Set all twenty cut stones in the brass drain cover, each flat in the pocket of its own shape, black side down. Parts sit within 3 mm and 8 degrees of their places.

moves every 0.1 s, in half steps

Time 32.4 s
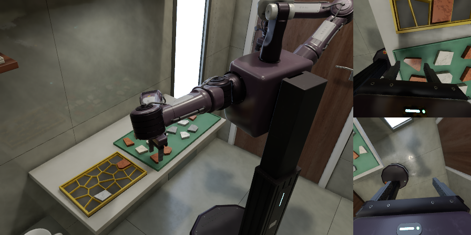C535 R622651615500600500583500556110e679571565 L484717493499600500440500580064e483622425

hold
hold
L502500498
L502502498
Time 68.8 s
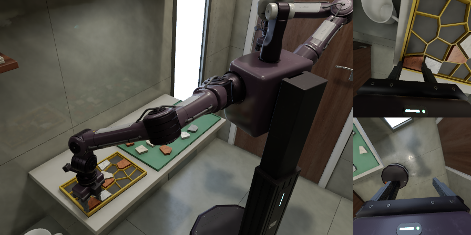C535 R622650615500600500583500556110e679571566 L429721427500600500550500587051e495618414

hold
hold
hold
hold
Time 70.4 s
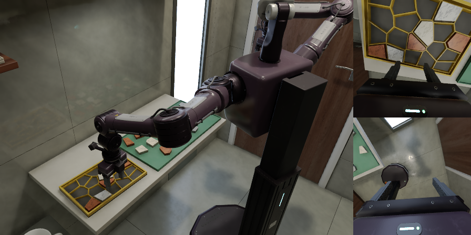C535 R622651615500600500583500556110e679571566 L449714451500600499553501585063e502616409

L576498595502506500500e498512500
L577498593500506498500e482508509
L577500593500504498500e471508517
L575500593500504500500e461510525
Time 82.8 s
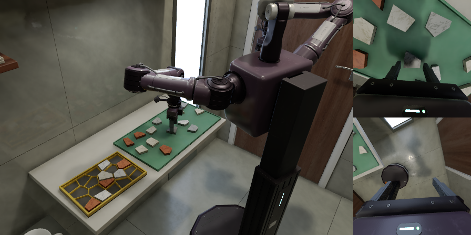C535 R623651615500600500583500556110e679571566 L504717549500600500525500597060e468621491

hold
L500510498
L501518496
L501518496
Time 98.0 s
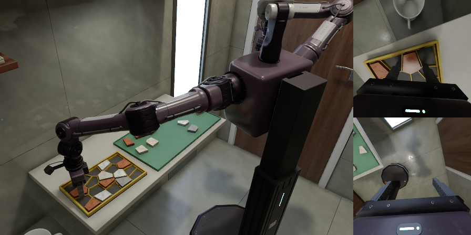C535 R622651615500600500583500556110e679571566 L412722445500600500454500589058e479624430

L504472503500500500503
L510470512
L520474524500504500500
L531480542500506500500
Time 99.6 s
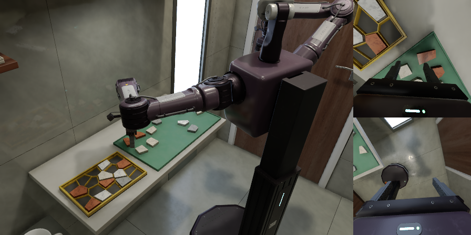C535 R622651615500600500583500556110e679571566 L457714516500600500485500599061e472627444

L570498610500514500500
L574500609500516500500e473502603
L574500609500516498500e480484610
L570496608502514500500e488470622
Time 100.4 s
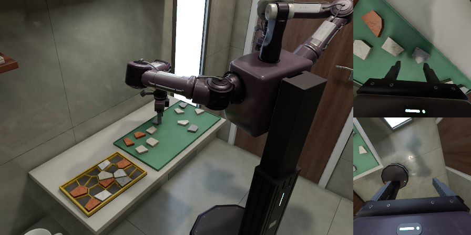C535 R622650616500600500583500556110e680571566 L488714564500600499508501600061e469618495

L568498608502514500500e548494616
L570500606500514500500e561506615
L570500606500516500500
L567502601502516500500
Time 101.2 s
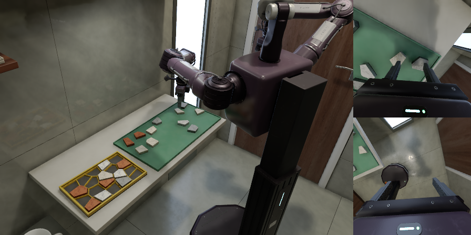C535 R623651616500600500583500556110e680571565 L514716604500600499526501596061e499622536

L522504534502504500500
L513504519
L507502507502502500500
hold
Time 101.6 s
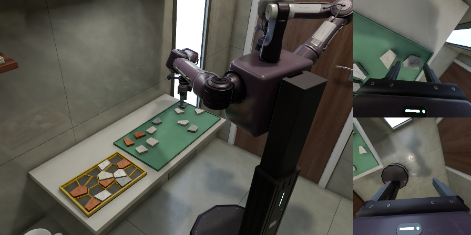C535 R623651616500600500583500556110e680571565 L518717610500600500529500596061e507623540

hold
L499498496500500500500
hold
hold
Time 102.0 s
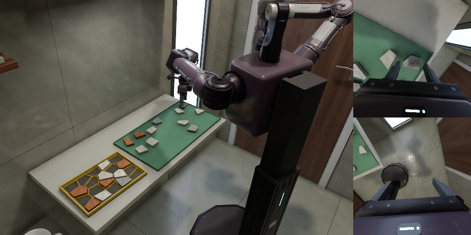C535 R623651616500600500583500556110e680571565 L517717610500600500529500596061e507623540

hold
hold
L499498494
L497498491
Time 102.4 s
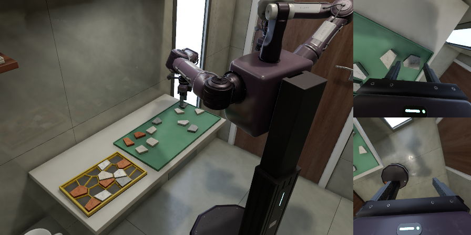C535 R623651616500600500583500556110e680571565 L517717610500600500529500596061e506623540

hold
L499500496
hold
hold
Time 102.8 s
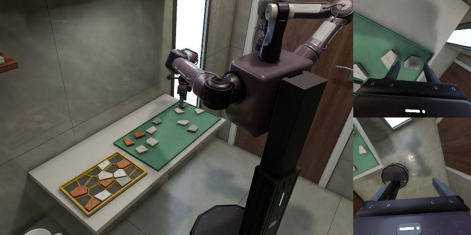C535 R623651616500600500583500556110e680571565 L517717610500600500529500596061e506623540

L499508496
L499518496
L501518496
L501512496
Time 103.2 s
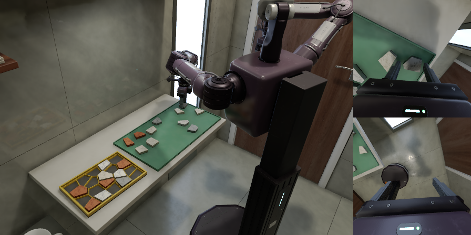C535 R623651616500600500583500556110e680571565 L517720610500600500529500596061e507625540

hold
hold
L498498498500500500480
hold
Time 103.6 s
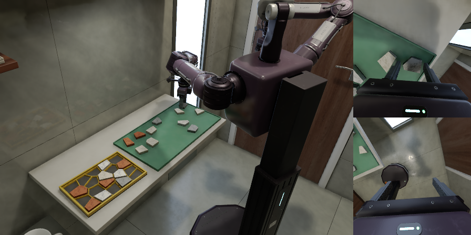C535 R623651615500600500583500556110e680571565 L517721610500600500529500596061e507626540

hold
hold
hold
hold
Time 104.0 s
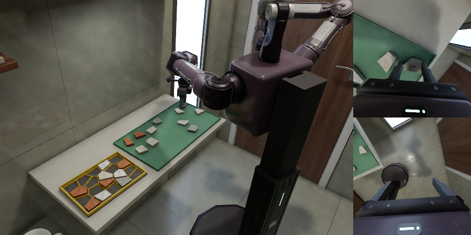C535 R623651616500600500583500556110e680571565 L517721610500600500529500596050e507626540

hold
hold
L501486496
L499472494
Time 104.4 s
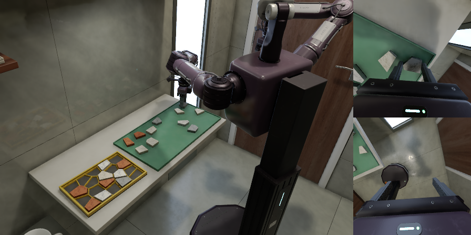C535 R623651616500600500583500556110e680571565 L517719610500600500529500596050e507625540

L493466484500492500500
L487470471500484500500
L476476455500472500500e448482470
L464484439500462500500e437476456
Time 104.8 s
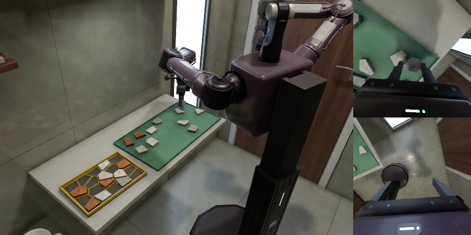C535 R623651616500600500583500556110e680571565 L513714603500600500513500599050e499621536

L453488420500450500500e427480440
L448492407500442500500e429480432
L443496400500436500500e431484422
L441498396498432498500e434492413
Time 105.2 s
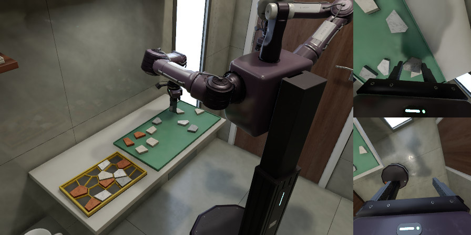C535 R623651615500600500582500557110e680571565 L501713583500600501468499595050e482616520

L440500394498430498500
L440498394500430500500
L440498394500430500500
L440500394498432500500
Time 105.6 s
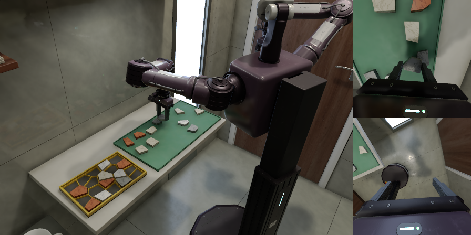C535 R623651615500600500583500557110e680572565 L488713560500600501424500565050e469618496

L440500394498432500500e476506396
L440500394500430500500e485506390
L440500396500430500500e495506393
L440500396498432500500
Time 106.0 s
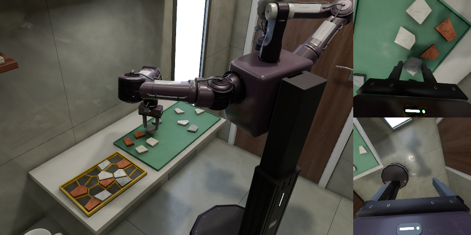C535 R622650615500600500583500556110e680571566 L474713537500600500402500517050e466619471

L440498396500432500500
L442500394500432500500
L440498396500432500500
L440498396498432500500
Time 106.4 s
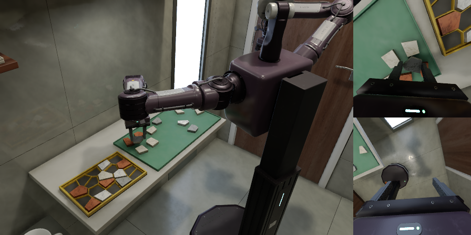C535 R622651615500600500583500556110e680571566 L460713514500600500406500466050e470622447

L441500396498430500500
L441502398500430502500
L443504400500434502500
L448504407500438500500e534514455
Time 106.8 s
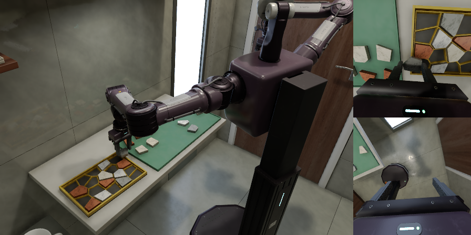C535 R622651615500600500583500556110e680571566 L447714492500600500436500423050e479624431

L456506419500446500500
L461508432500456502500
L470508450498468502500
L482506466498478500500
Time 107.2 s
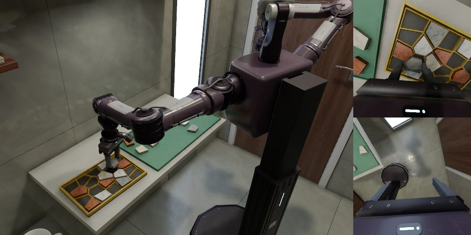C535 R622650615500600500583500556110e679571566 L439716479500600500462500408050e483626425

L491502480500486500500
L498500489
L501498496500498502500
hold
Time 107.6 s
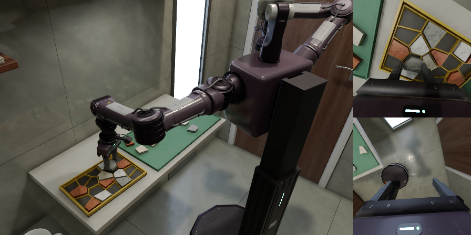C535 R622650615500600500583500556110e679571566 L438716477500600500466500406050e484626424

hold
hold
hold
hold
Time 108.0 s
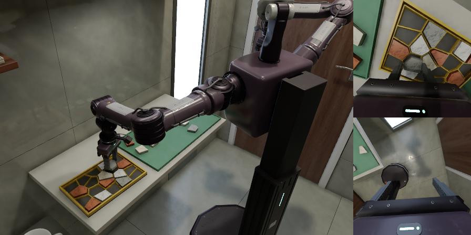C535 R622651615500600500583500556110e679571566 L438716477500600500466500406050e484626424

L504498503
hold
hold
hold
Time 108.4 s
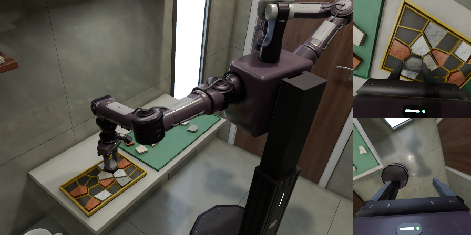C535 R622651615500600500583500556110e679571566 L438716477500600500466500406050e484626424

L504506499
L504516499500498500500
L502518498
L500512500
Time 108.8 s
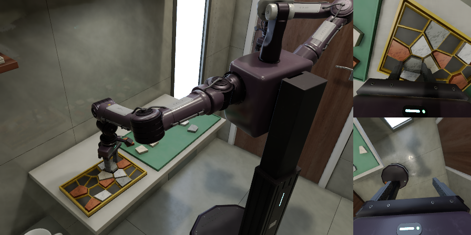C535 R622650615500600500583500556110e679571566 L438720477500600500467500406050e483626425

L502506500
L504504501500500500510
L504500499502500500509
L502498498
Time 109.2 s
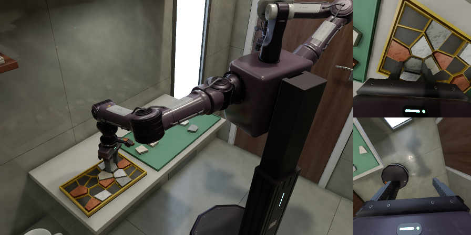C535 R622651615500600500583500556110e679571566 L438721477500600500467500406056e483626425

hold
hold
hold
hold
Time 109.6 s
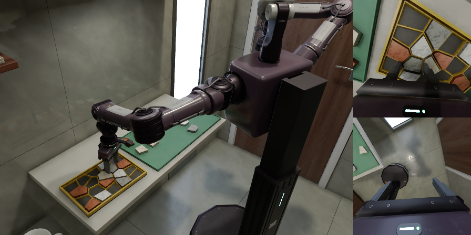C535 R622651615500600500583500556110e679571566 L438721477500600500467500406059e483626425

hold
L502484500
L504472501500502500505
L509472506500508500500
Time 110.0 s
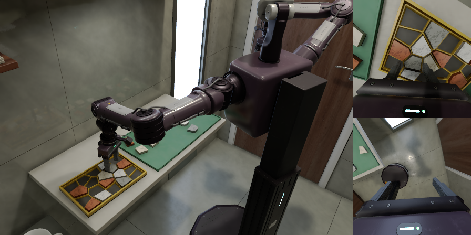C535 R622651615500600500583500556110e679571566 L438717478500600500466500406059e484626424

L514480513500516500500
L522486522500530500500
L530488534500542500500
L541492544498552500500
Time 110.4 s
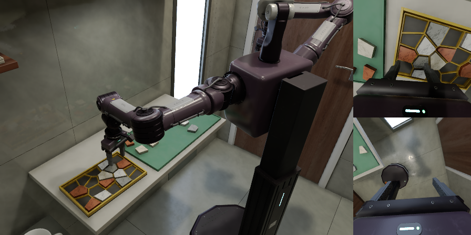C535 R622650615500600500583500556110e679571566 L444715484500600500443500418064e483626425

L547496553500562500500
L553496558500570500500
L554498559500574500500
L554498561500574500500
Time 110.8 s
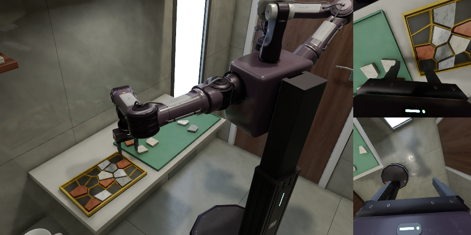C535 R622651615500600500583500556110e679571566 L455714497500600500409500459064e479625430

L554498563500574500500
L554500561500574500500
L554502559500572500500
L553502558500570500500e472494552
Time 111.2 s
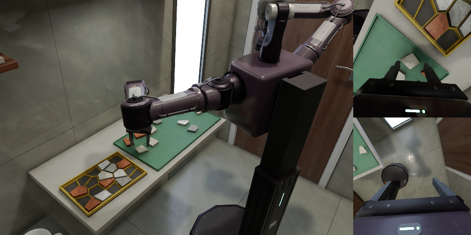C535 R622651615500600500583500556110e679571566 L466715510500600499401500514064e474625439

Re499498504 L549504556502566498500e476490557
L542506548502558498500
L534506537500548500500
L528506527500536500500
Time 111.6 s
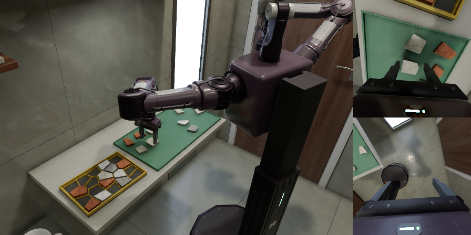C535 R622651615500600500583500556110e680571566 L475716520500600500415500553064e469623450

L519506520500524500500
L512502510500514500500
L506500503502508500500
hold
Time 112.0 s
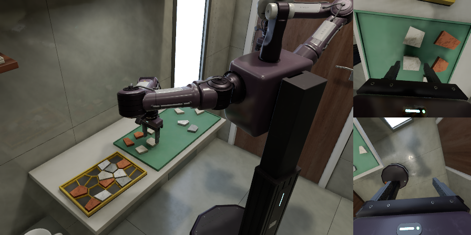C535 R622651615500600500583500556110e680571566 L477717522500600500421500561064e468623454

L502500498500500500500
hold
hold
hold
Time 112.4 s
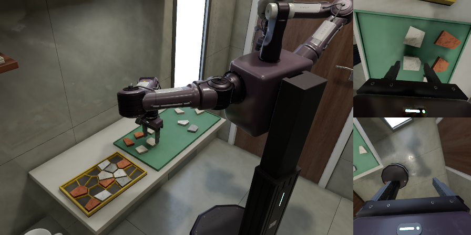C535 R622651615500600500583500556110e680571566 L477717522500600500421500561064e468623454

hold
L500498498
hold
L500498498
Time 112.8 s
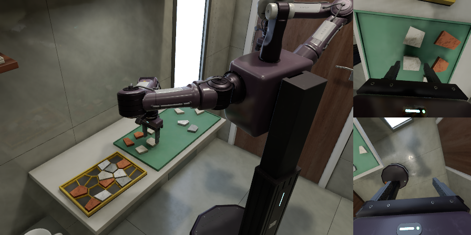C535 R622651615500600500583500556110e680571566 L477717522500600500421500561064e468623454

hold
hold
L500510498
L501520496
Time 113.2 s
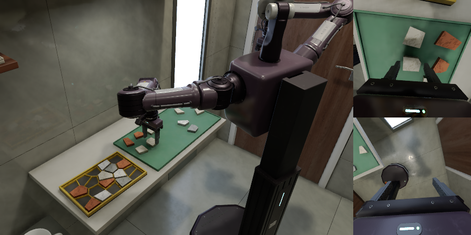C535 R622651615500600500583500556110e680571566 L477719522500600500421500561064e468624454

L500520498
L500512500
hold
L502500498
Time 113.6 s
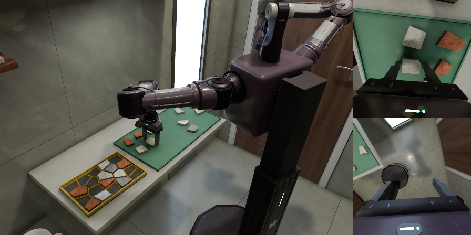C535 R622651615500600500583500556110e680571566 L477721522500600500421500561064e468624455

L502498498500500500480
hold
hold
hold
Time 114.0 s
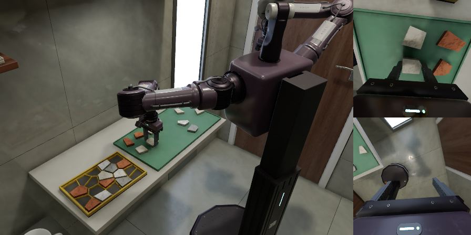C535 R622651615500600500583500556110e680571566 L477721522500600500421500561052e468624455

hold
hold
hold
hold
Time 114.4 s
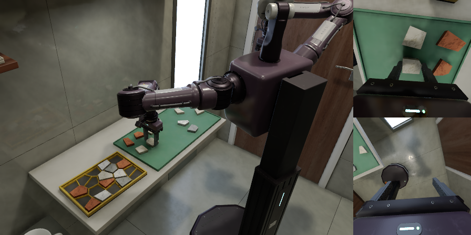C535 R622651615500600500583500556110e680571566 L477721522500600500421500561052e468624455

L500486498
L500472498500498500500
L495468493500492500500
L488472486500484500500
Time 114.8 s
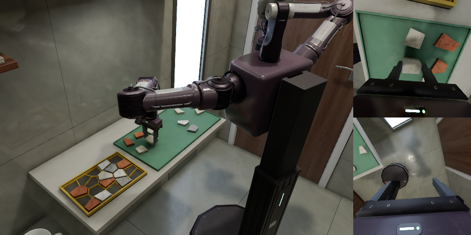C535 R622651615500600500583500556110e680571566 L476716521500600500418500558052e468624453

L478478478500472500500
L468484472500462500500
L458490462500450500500
L451494455500440500500
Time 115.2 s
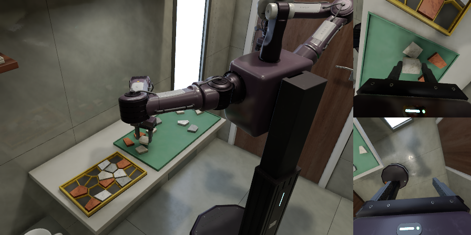C535 R622651615500600500583500556110e680571566 L468713515500600500404500528052e471624446

L446496450500434500500
L442498449500432502500
L442500449500432502500
L442502449500432502500
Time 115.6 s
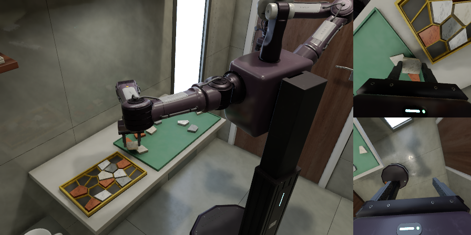C535 R622651615500600500583500556110e680571566 L455713504500600500403500477052e475624437

L446504450500434500500
L450504452500438500500
L456506460500444500500
L463508467500454502500
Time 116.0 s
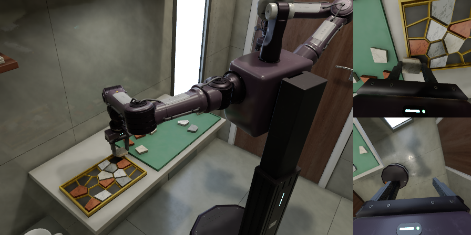C535 R622650615500600500583500556110e680571566 L444715494500600500423500436052e477624433

L472508475500466502500
L481504482500478500500
L492502490500486500500
L497500495
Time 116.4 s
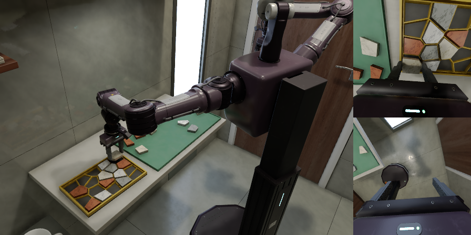C535 R622651615500600500583500556110e679571566 L440716491500600500434500425052e478624432

hold
hold
hold
hold
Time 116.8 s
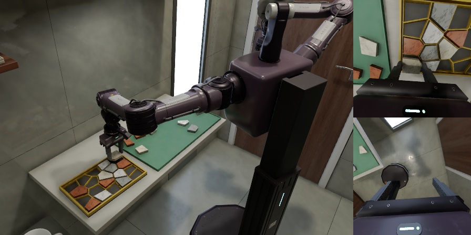C535 R622651615500600500583500556110e679571566 L440716491500600500434500425052e478624432

hold
L504498501
hold
L504498501500498500500
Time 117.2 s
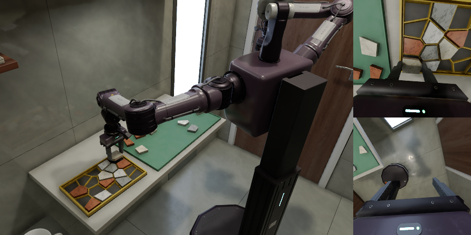C535 R622651615500600500583500556110e679571566 L440716491500600500434500425052e478624433

hold
L502496498
L502498498
L502508498
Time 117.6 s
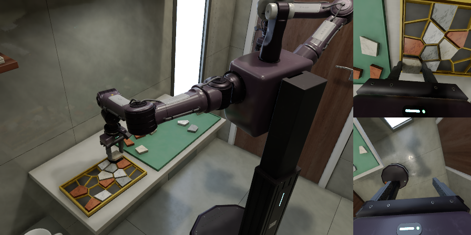C535 R622651615500600500583500556110e679571566 L440717491500600500435500424052e478624432

L502516498
L502516500
L500512500
L502508498
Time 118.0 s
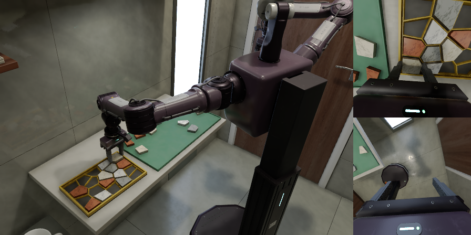C535 R622651615500600500583500556110e679571566 L440720491500600500435500424052e477624434

L502504498502500500510
L502500498502500500509
hold
hold
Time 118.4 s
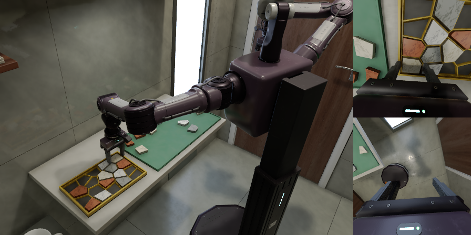C535 R622650615500600500583500556110e680571566 L440721491500600500435500424062e477625433

hold
hold
hold
hold
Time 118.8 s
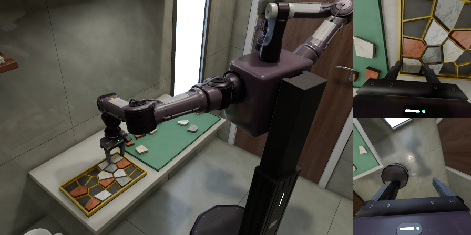C535 R622651615500600500583500556110e679571566 L440721491500600500435500424061e477625433

L502484500
L504472501
L508474510500502502500
L514480523500504502500
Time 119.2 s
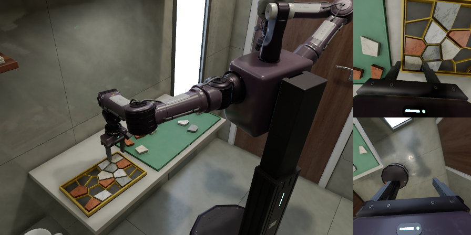C535 R622650615500600500583500556110e679571566 L441716493499600501434500425061e478624432

L525484541498508500500
L532488559500510500500
L541492575500512500500
L550496586500514500500
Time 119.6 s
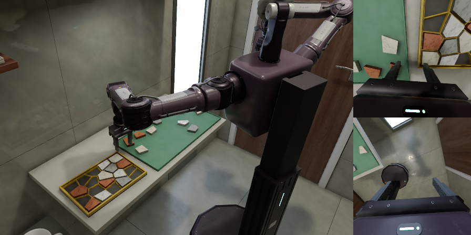C535 R622651615500600500583500556110e679571566 L448714507500600500428500431061e474624439

L554498595500516500500
L557498600500516500500
L559498602500516500500e471496592
L557498602500516500500
